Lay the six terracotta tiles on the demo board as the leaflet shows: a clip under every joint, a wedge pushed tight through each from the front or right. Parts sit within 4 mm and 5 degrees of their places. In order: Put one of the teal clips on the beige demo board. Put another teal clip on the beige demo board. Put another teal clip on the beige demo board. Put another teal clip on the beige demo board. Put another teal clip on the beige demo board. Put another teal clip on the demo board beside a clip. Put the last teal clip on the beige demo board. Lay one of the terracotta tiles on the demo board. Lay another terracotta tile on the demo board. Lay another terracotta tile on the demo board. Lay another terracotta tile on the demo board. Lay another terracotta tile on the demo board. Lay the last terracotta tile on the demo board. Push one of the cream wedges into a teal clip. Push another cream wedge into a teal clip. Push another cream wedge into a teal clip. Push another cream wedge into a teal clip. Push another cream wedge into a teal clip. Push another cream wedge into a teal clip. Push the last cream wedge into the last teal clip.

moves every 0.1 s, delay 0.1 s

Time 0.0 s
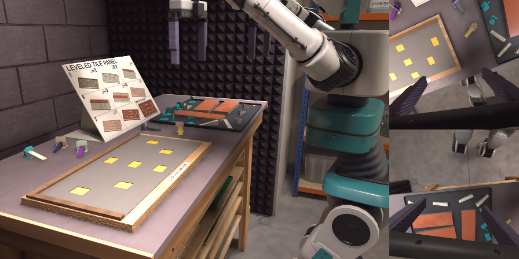C518 R565528574500600500441500419128e624495606 L495525496500600500558500581128e521478428

hold
B501500503
B503500513
B505500525
B508500537
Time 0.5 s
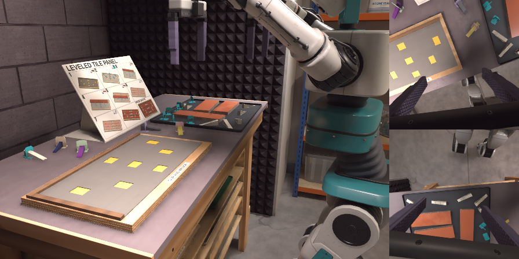C518 R561528572500600500445500417128e618495606 L494525491500600500555500584128e522478424

R499500499 L499500498 B511501548
B513501557
B514501564
R499500499 B515501570
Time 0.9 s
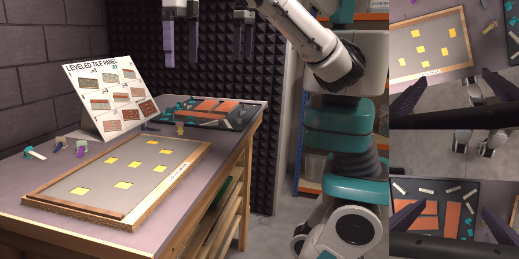C518 R541528562500600500460500408128e593495606 L490525470500600500540500592128e529478410

L501500500 B516501573
B517501574
B517501573
B516501570
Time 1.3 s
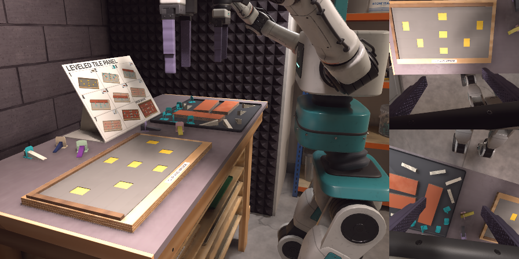C518 R519528544500600500482500402128e559495598 L490525443500600500518500598128e542478393

B514501565
B512501557
B510500548
R501500501 B509500538
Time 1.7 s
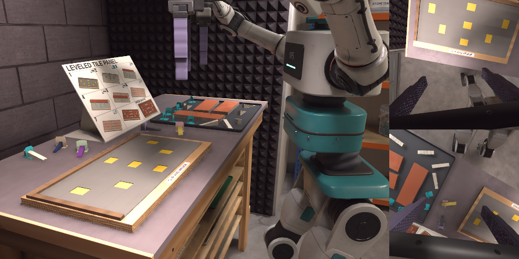C518 R505528526500600500500500400128e534495586 L494525422500600500500500600128e555478382

B506500527
R500500501 L499500501 B503500515
hold
hold
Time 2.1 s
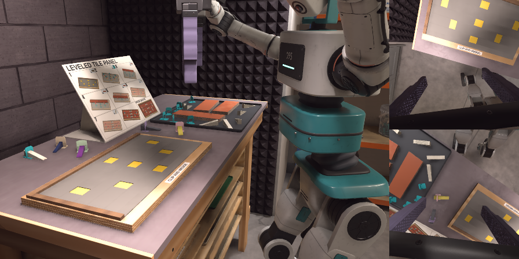C518 R501528521500600500505500400128e527495582 L496525416500600500494500600128e559478379

R500500501 L500500501
hold
hold
R500503506500501500500e505497506
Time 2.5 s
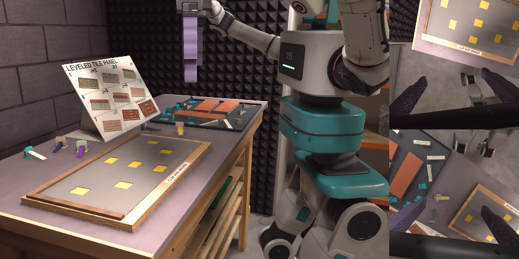C518 R501528521500600500505500400128e528495583 L496525416500600500494500600128e559478379

R500506514500503500500e511494514
R499510525500506500500e518493524
R499516536500508500500e526493532
R498521548500511500500e532499538
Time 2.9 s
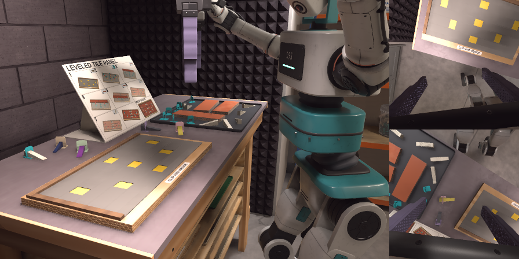C518 R501533532500600500497500400128e536492593 L496525416500600500494500600128e559478379

R498524556500513500500e531512540
R498525559500513500500e529521538
R498526560500513500500e529525534
R498527560500514500500e530525530
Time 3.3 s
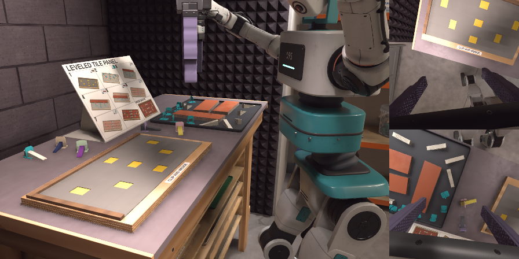C518 R500544557500600499477499403128e550500610 L496525416500600500494500600128e559478379

R499527560501514500500
R499526560501513500500
R498526560501513500500
R498526560501514500500
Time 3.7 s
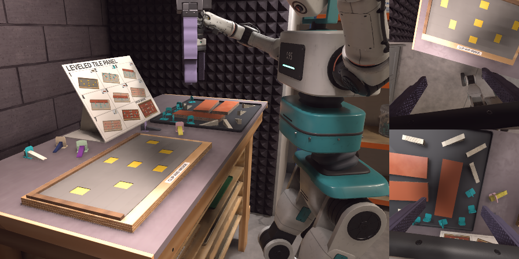C518 R500557584500600499457499410128e563511620 L496525416500600500494500600128e559478379

R498525560501514500500
R497521560501513500500
R497516560501513500500
R497510560501514500500
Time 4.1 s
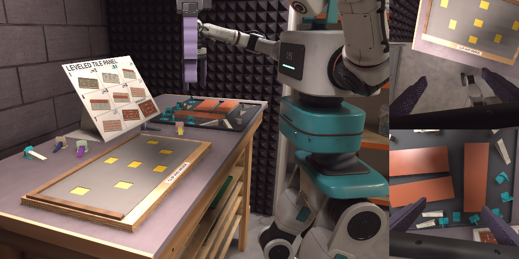C518 R499566611500600499439500421128e571517623 L496525416500600500494500600128e559478379

R497505560501514500500
R497502559501513501500e499496499
R497500559501513501500
R496498558502513501500
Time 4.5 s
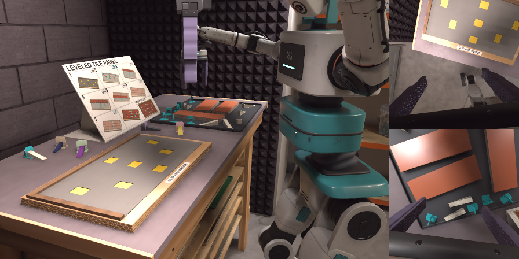C518 R499568638500600498424499435128e570517623 L496525416500600500494500600128e559478379

R497499555502513500500
R497501545501510500500
R496504534502507500500
R496504521502505501500
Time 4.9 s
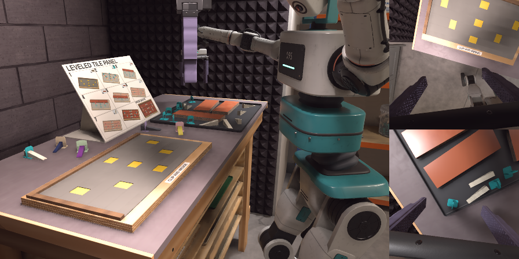C518 R499569658501600499414500448128e561514620 L496525416500600500494500600128e559478379

R497503510
R497502504
R498500501501500500500
hold
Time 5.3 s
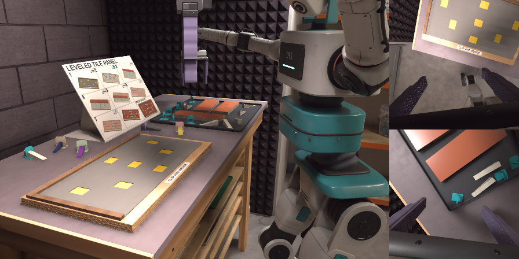C518 R498570661500600500413500450128e559514619 L496525416500600500494500600128e559478379

hold
hold
R498501499500500500460
R496503499500500500460
R494507498500500500460
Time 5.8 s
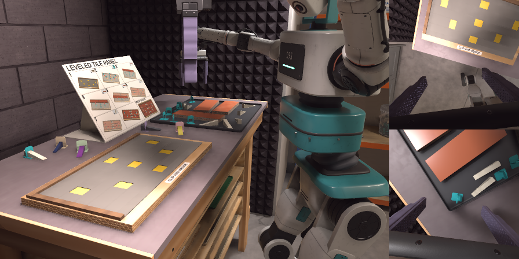C518 R498571661500600500413500450128e558514618 L496525416500600500494500600128e559478379

R493511498
R495516499500500500460
R498521500500500500460
R500523500500500501460
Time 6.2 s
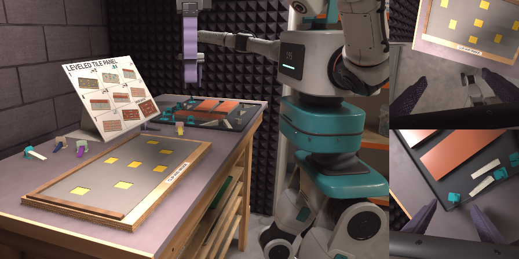C518 R495577660500600500413501450059e557516618 L496525416500600500494500600128e559478379

R501523500500500501475
R500520500
R500516500
R500511500
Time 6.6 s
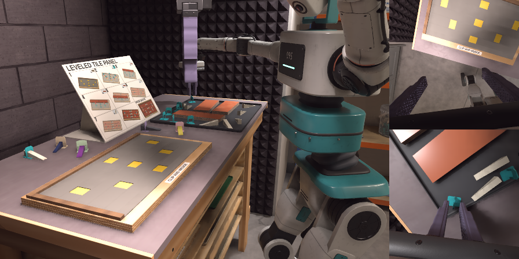C518 R495586660500600500413500450024e558520619 L496525416500600500494500600128e559478379

R500506500
R499503500
hold
R500500500
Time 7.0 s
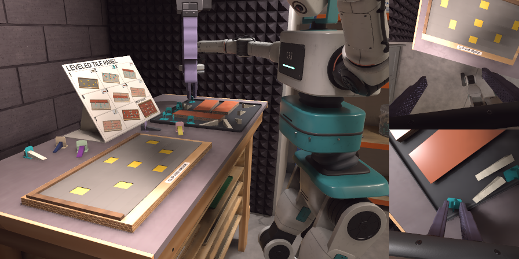C518 R495589660500600500413500450024e558520619 L496525416500600500494500600128e559478379

R501499500500500500476
hold
R500500500
hold
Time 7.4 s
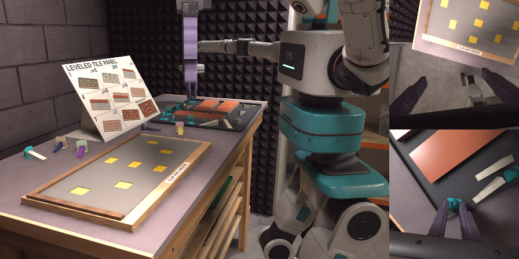C518 R496589660500600500413500450023e558520619 L496525416500600500494500600128e559478379

hold
hold
hold
R500497500
R500493500
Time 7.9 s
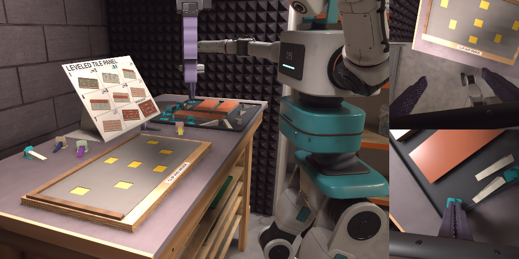C518 R495588660500600500413500450003e558520619 L496525416500600500494500600128e559478379

R500487500
R500482500
R500480500
R500481500
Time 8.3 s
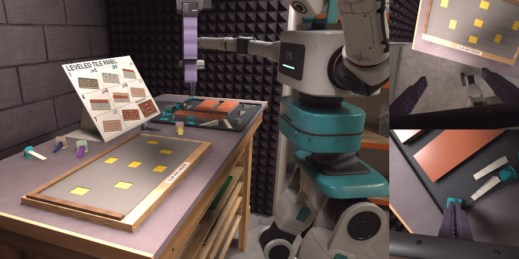C518 R495581660499600500413500450003e558518619 L496525416500600500494500600128e559478379

R500486500
R500492500
R500497500
hold
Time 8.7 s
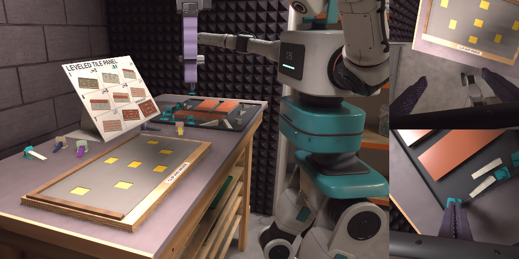C518 R495577661500600500413500450003e557516618 L496525416500600500494500600128e559478379

hold
R499500495
R497500487500502500500
R496500476500504500500
R494500466499505500500
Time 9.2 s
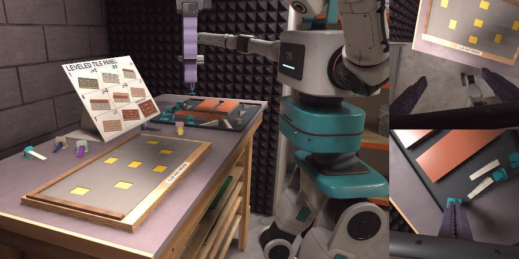C518 R494577656500600501412500452003e561517620 L496525416500600500494500600128e559478379

R492500455499507500500e511497504
R490500446499508500500e506498503
R490500443499508500500e502500501
R491500443499509499500
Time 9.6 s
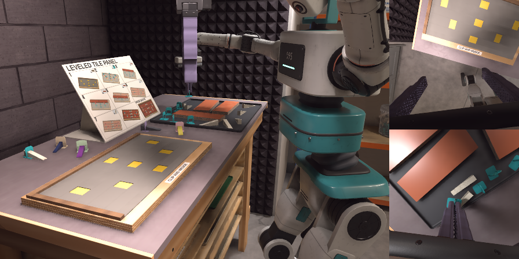C518 R490577635500600501408500462003e564517621 L496525416500600500494500600128e559478379

R490500442499509500500
R489500441499509500500
R489500442498509500500
R489500442498508500500
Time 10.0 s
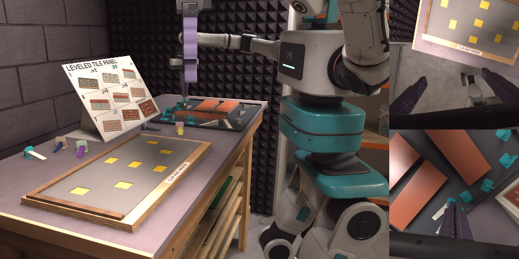C518 R486577613500600501404500473003e561516620 L496525416500600500494500600128e559478379

R489501442499509500500e477491487
R489500442500509500500
R490499442500509500500
R490500442499509500500
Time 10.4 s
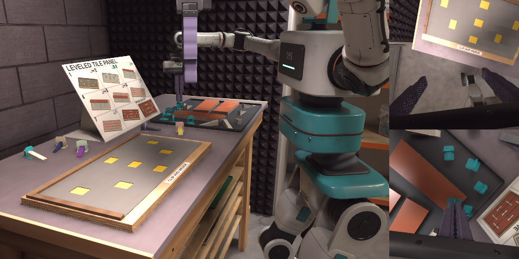C518 R481577584500600501401500488003e548512612 L496525416500600500494500600128e559478379

R489500443499509500500
R489500443499508500500
R490500442499508501500e472493471
R490500442500509501500e473491467
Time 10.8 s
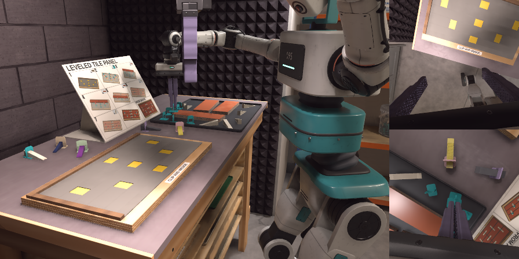C518 R476577558501600500400501502003e535509600 L496525416500600500494500600128e559478379

R489500443500509500500e473493463
R489500443499509500500
R489500443499509501500
R489500443499508501500
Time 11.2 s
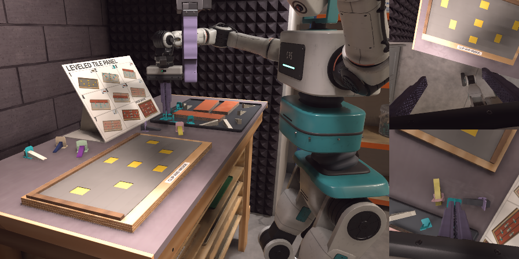C518 R471577532501600500401501516003e523507582 L496525416500600500494500600128e559478379

R490500442500508501500
R490500443500509501500
R490500448500508501500
R491501455499507501500
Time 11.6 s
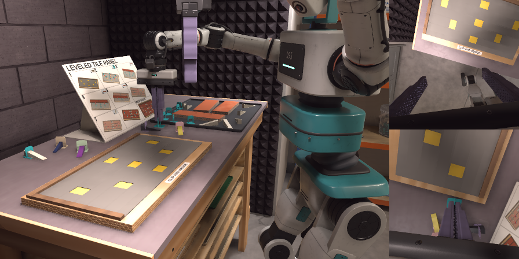C518 R467577507501600501404500529003e516508559 L496525416500600500494500600128e559478379

R494504467499505501500
R496507478500503501500
R497508489
R498507496
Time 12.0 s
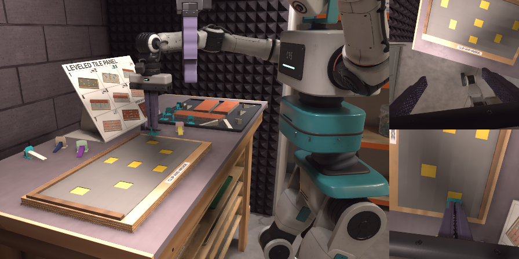C518 R464579493500600501406500535003e515510548 L496525416500600500494500600128e559478379

R499504500499500500500
hold
hold
hold
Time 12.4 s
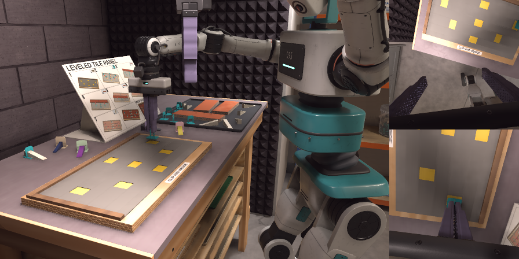C518 R464580493500600500407500536003e515511549 L496525416500600500494500600128e559478379

hold
R500502500
R500504500500501500500
R500508500
R500510500
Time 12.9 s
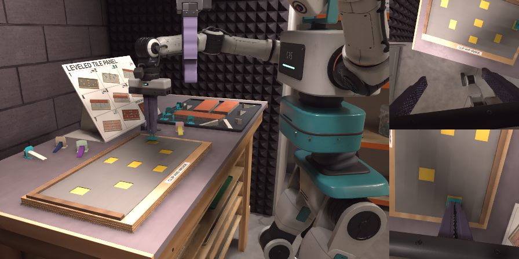C518 R464582493500600500407500536003e514512549 L496525416500600500494500600128e559478379

R500508500
R500505500
hold
hold
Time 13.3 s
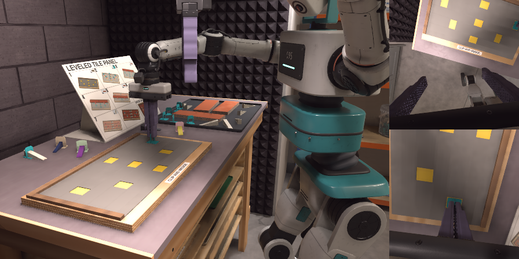C518 R464585493500600500407500536003e514513549 L496525416500600500494500600128e559478379

hold
R500501500500500500531
hold
hold
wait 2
